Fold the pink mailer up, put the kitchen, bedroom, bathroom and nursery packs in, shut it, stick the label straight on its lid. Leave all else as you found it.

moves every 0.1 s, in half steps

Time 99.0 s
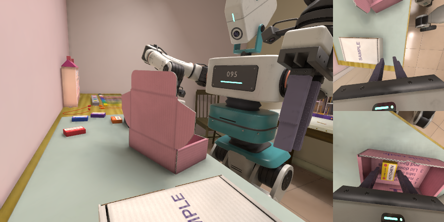C512 R497564394485598485570500428068e481479472 L553529317486598490581517556032e635483317

R501438504
R499406504
R488400516500502500500
R467418536500506502500e505464551
R443448560500512502500e497480574
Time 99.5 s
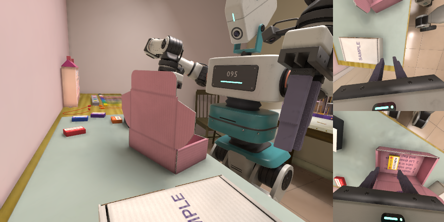C512 R492542400483597485567500426068e482470480 L553529317486598490581517556032e635483316

R421478584499518504500e492502596
R409498598499520504500e494516608
R406502602499520504500
R406500604499520506500
R408502604499520506500
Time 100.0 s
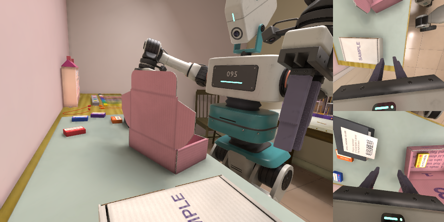C512 R467540427477596487553501415068e482475508 L553529317486598490581517556032e635483317

R406502602499520506500e519530592
R406502602499520506500e524528582
R406500602499520506500e526532574
R408500604499520506500e525536564
R406500604499522506500e525530554
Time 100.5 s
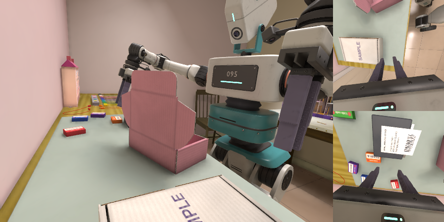C512 R442541455471595489536501407068e489484530 L553529317486598490581517556032e635483317

R406502604499522506500e524528546
R409506600499520506500e521526537
R411516598499520506500e516522527
R414528593499518506500e513516520
R421544586499516506500
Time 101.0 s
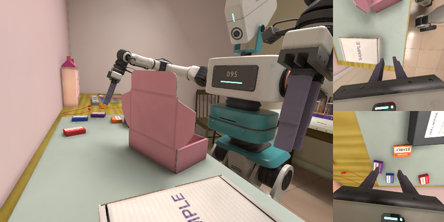C512 R418545482465593494519500402068e494490539 L553529317486598490581517556032e635483317

R437548570499514506500
R457538546499510504500
R475520523
R489510508500502502500
hold
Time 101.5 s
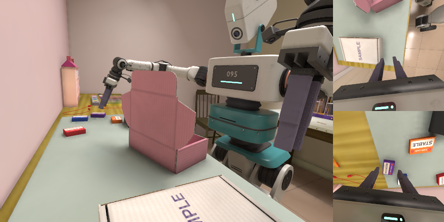C512 R410553491463593495513500401068e494493540 L553529317486598490581517556032e635483316

hold
hold
hold
R494508499
R488518498
R482532499500498500500
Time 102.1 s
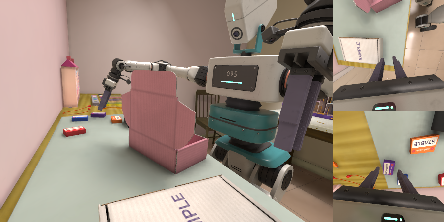C512 R408555491463593495513500401068e494493540 L553529317486598490581517556032e635483317

R478540497
R478542499500498500500
R482538497
R488528498
R494518499
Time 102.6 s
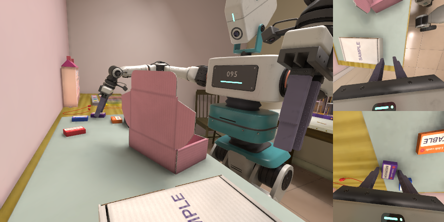C512 R404565490463593495514500401068e491494536 L553529317486598490581517556032e635483317

hold
R498502500
hold
R500500500
R500500500500500500475
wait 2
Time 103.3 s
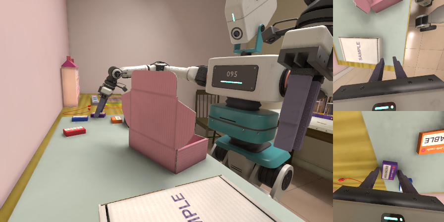C512 R403566490463593495514500401068e490494536 L553529317486598490581517556032e635483317

hold
hold
hold
hold
R500500500500500500493
R500500500500500500504
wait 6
R502488500
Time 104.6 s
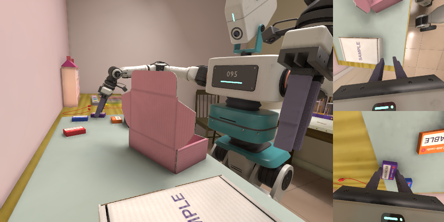C512 R403565490463593495514500401048e490494536 L553529317486598490581517556032e635483317

R504472499
R512452488500498500500
R524434473500494500500
R541422453500492500500
R557422440500490498500e502476498
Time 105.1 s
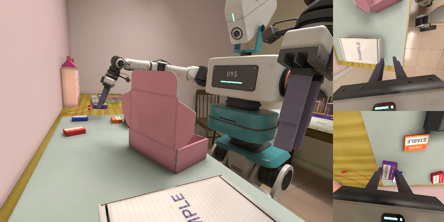C512 R410549483463592493519500402048e492492537 L553529317486598490581517556032e635483317

R569438427500488498500e501478496
R578458418500488500500e499482494
R584480411500486500500e494484487
R588494408500484498500e489484480
R588500406500484498500e486482474
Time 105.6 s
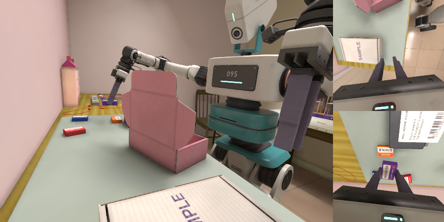C512 R432541459464592489531501405048e491487535 L553529317486598490581517556032e635483317

R591502404500484498500e481478463
R591500404498484498500e480474457
R590500406498484498500e479474450
R590500406498484500500e479470438
R591502404498484500500e480468430
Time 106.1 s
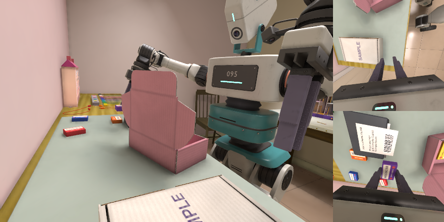C512 R457541434466593484544501410048e485480522 L553529317486598490581517556032e635483317

R589500404498484500500e481468420
R588500406500484498500e484468413
R590500406500484498500e489470406
R590500406498484500500e496472400
R590500406498484500500e503476397
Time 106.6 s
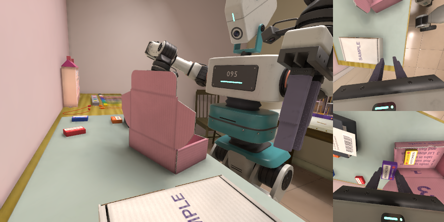C512 R481542408468593479557501418048e482471496 L553529317486598490581517556032e635483316

R590498406498484498500e511480395
R590500406500484498500e517484393
R588500408498484500500e525488395
R581506415498486500500e528496405
R569512427498488500500e528502419
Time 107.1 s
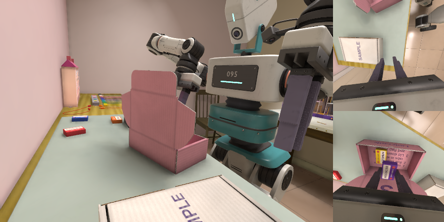C512 R504543383472593476567501426048e487467467 L553529317486598490581517556032e635483316

R545516452498492500500
R524514475498494500500
R510510489
hold
R500502498
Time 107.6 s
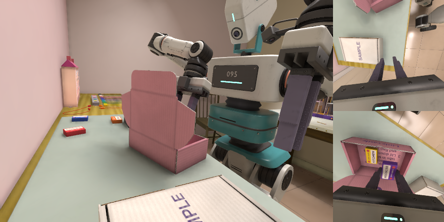C512 R509545378473593474570500429048e490468459 L553529317486598490581517556032e635483317

hold
hold
hold
R500512500
R500528500
R500550500
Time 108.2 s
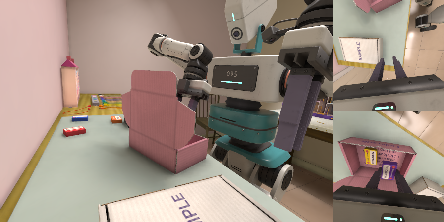C512 R509548378473593474570500428048e489469458 L553529317486598490581517556032e635483317

R500568500
R502568500
R502560500
R500540500
R500522500
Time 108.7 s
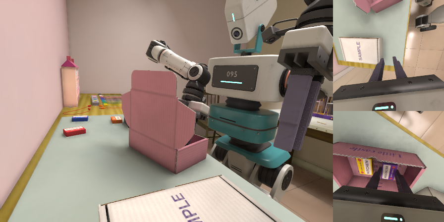C512 R510564378473593474570500428048e488477454 L553529317486598490581517556032e635483317

hold
hold
R500500500500500500518
hold
hold
hold
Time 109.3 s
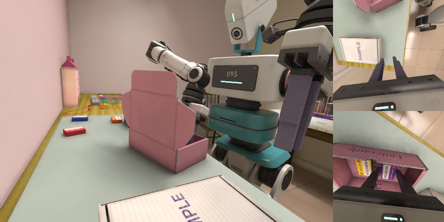C512 R510565378473593474570500428066e488478454 L553529317486598490581517556032e635483317

hold
hold
R500498500
R502482502
R503462505
R503430505
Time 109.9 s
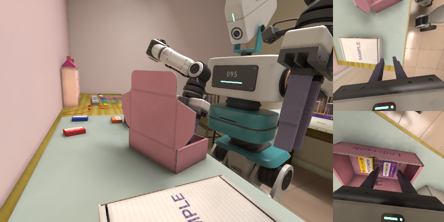C512 R510559378473593474570500429066e488476455 L553529317486598490581517556032e635483317

R499408508e508450525
R481410519500502500500
R462430537500504502500
R437460560500506502500
R418482575497510504500
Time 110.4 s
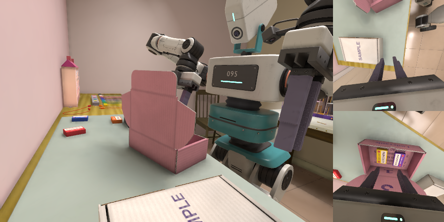C512 R500541388471592474567500426066e486466469 L553529317486598490581517556032e635483316

R409496586497512504500
R408500590499510504500e480514610
R408502592499510504500e490518612
R408502592499512504500e496524611
R406502589499512504500e503530606
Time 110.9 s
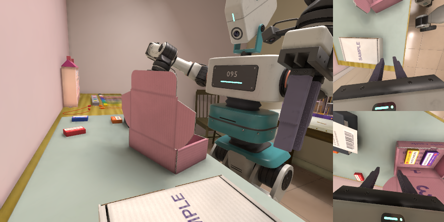C512 R475541413465590475560500420066e482472500 L553529317486598490581517556032e635483316

R403502585499510504500e508534598
R399502580499510504500e514534587
R396500576499512506500e515532575
R394500574497512506500e517532563
R393500571497512504500
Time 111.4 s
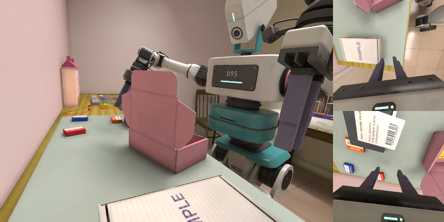C512 R447541434460588476551500414066e486481523 L553529317486598490581517556032e635483316

R391500571499512504500
R391500569499510506500
R391500569497510506500
R391500569497512506500
R395510568499512506500e503508507
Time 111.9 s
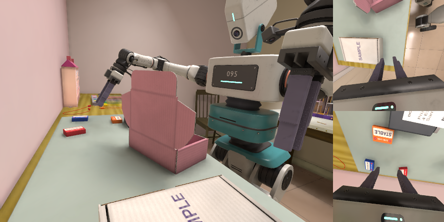C512 R418541454455587479543500410066e488487531 L553529317486598490581517556032e635483316

R399522566499510504500e500504500
R406536561497508504500
R418546551497508504500
R440540536499506504500
R465526521499504504500
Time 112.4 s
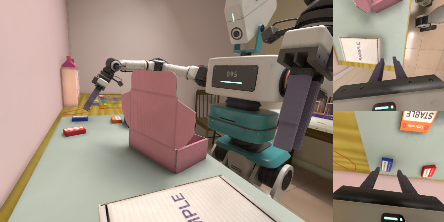C512 R397551468451585481537500407066e487490530 L553529317486598490581517556032e635483317

R482514510
R492506503
hold
hold
hold
hold
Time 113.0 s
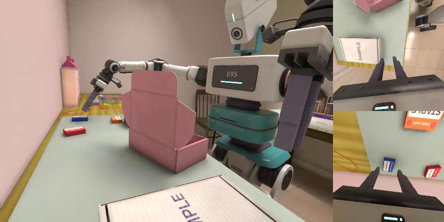C512 R395552469450585481536500407066e487491529 L553529317486598490581517556032e635483317

R496508499
R490518499500502500500
R482532495
R477542493500502500500
R477542493500502500500
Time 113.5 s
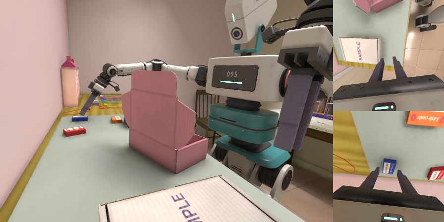C512 R391559468450585481535500406066e484493526 L553529317486598490581517556032e635483317

R480538495
R488528496
R494516497
R496506499
hold
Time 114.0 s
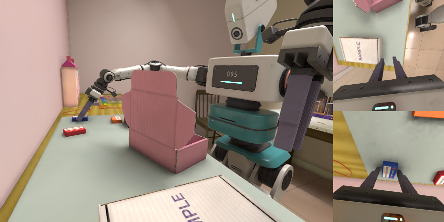C512 R388565467450585482534500406066e482495522 L553529317486598490581517556032e635483317

hold
hold
R502500500500502500478
hold
R500500500
hold
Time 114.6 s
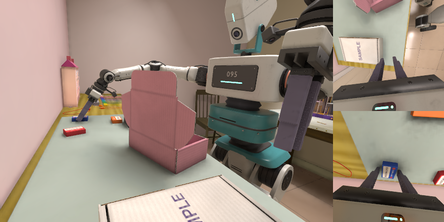C512 R388565467450585482534500406066e482495522 L553529317486598490581517556032e635483317

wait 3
R500500500500500500494
hold
hold
R500488500
R504472499500498500500
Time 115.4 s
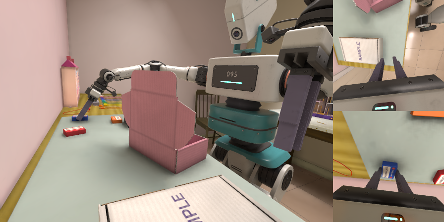C512 R388563467450585482534500406048e482494522 L553529317486598490581517556032e635483317

R518450490
R533432481500496500500
R557422466500494500500e515470522
R577422457500492500500e517472525
R592440449500490498500e517478523
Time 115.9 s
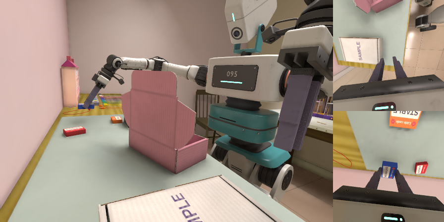C512 R403545458450584479539500408048e486488528 L553529317486598490581517556032e635483316

R601462442500488498500
R610484437500488498500
R615496434500488498500
R617502432500488498500
R619502432500486498500
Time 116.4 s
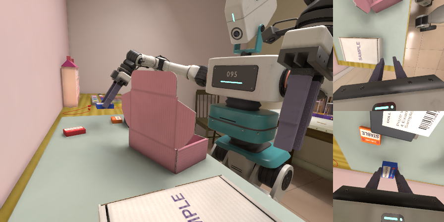C512 R433541441453585475549501413048e488486530 L553529317486599490581517556032e635483317

R619502434500486498500e493478479
R617500432498486498500
R615500430498488498500
R614502428500488498500
R606502420500486500500e479462418
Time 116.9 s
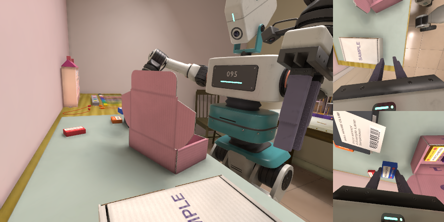C512 R464541422456585469558501419048e484480520 L553529317486598490581517556032e635483317

R602502412500486500500e482458404
R597500405500486498500e485464391
R591502404500486498500e494470386
R582506411498488498500e501476393
R572512423498488500500e506486406
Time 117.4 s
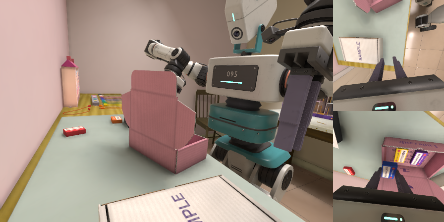C512 R488542398461585465567501426048e482470490 L553529317486598490581517556032e635483317

R548516446498492500500
R526516471
R510510489498498500500
R505504497
hold
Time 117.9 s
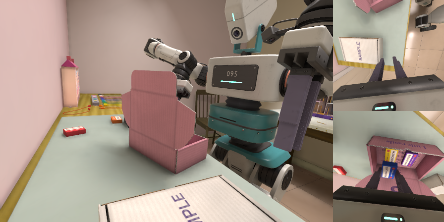C512 R494545392462585463570500428048e482470480 L553529317486598490581517556032e635483316

hold
hold
R500518500
R500536500
R500554498500498500500
R500562498
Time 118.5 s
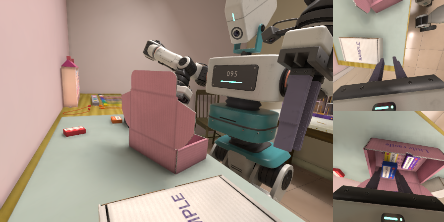C512 R494552392462585463570500428048e481474478 L553529317486598490581517556032e635483316

R500550498
R502528500
R500512500
R500504500
hold
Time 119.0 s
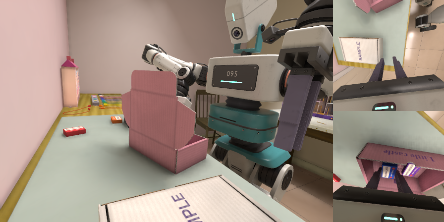C512 R494560391462585463570500429048e480478476 L553529317486598490581517556032e635483316

hold
R500502500500500500519
hold
hold
hold
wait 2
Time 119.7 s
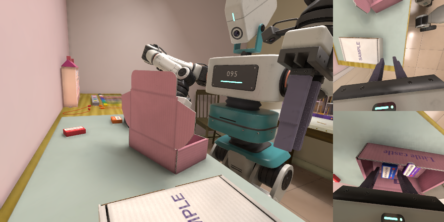C512 R494560391462585463570500429067e480478476 L553529317486598490581517556032e635483316

R502490502
R503472505
R501448508
R496424512e512456532
R480422525
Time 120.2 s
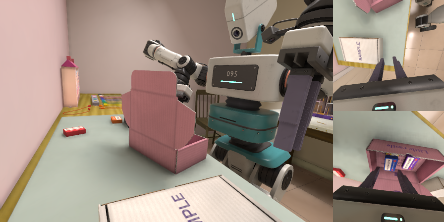C512 R494547394462585462570500429067e481472480 L553529317486598490581517556032e635483316

R455442546
R432468567
R418488581
R411500586
R405502583e518536612
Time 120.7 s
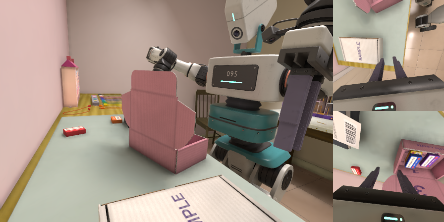C512 R473541413463585462571499429067e482476509 L553529317486598490581517556032e635483316

R397502568502502500500
R389500543
R381502523
R376500508
R375504500
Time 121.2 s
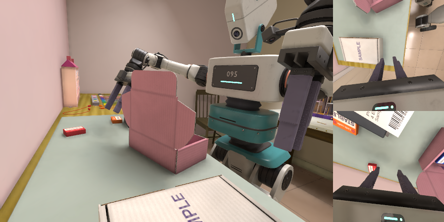C512 R442541422463585463570500429067e484483521 L553529317486598490581517556032e635483317

R375516496e485506467
R383530497e483508461
R393544497
R415546498
R444534498
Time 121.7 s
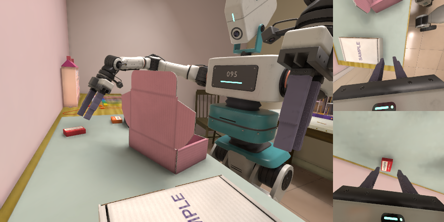C512 R414551422463585463570500429067e480487511 L553529317486598490581517556032e635483316

R468518497
R486508496
hold
R498502498
hold
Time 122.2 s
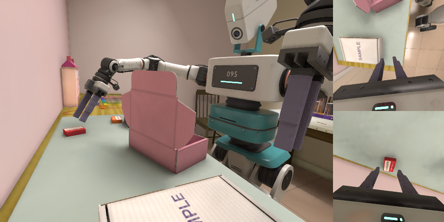C512 R411552422462585463570500429067e479488509 L553529317486598490581517556032e635483317

R500500500
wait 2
R498508498
R495520493
R490532488
R484540486500502500500
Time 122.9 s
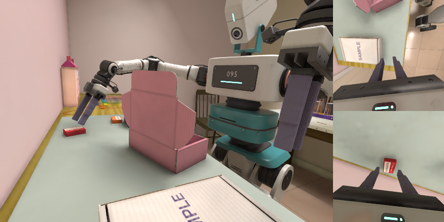C512 R410556420462585463570500428067e478490507 L553529317486598490581517556032e635483317

R486542486
R488538488
R491526491
R495516495
R498506498
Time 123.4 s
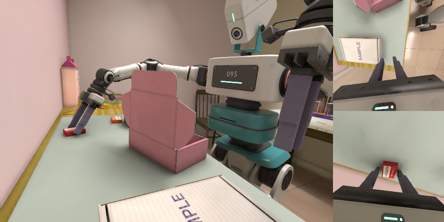C512 R407565418462585463569500428067e476494502 L553529317486598490581517556032e635483317

hold
hold
R500500500500500500477
hold
hold
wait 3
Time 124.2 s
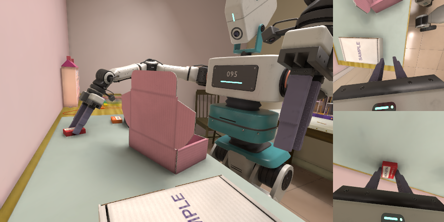C512 R407565418462585463569500428048e476494502 L553529317486598490581517556032e635483317

hold
R500500500500500500495
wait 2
R502490500
R504476501
R516452500
R534434501
R558424506e515458538
